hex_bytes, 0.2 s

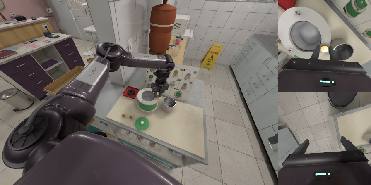R 516 355 61, 0 100 0, -83 0 55, 110. L 138 547 458, 0 100 0, 98 0 20, 31. Base. Head 34 48. Camera 691, 0 74 67, 100 0 0

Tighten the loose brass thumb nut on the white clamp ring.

8008008008008008000008057F67FF8027FE256B86800800800800800
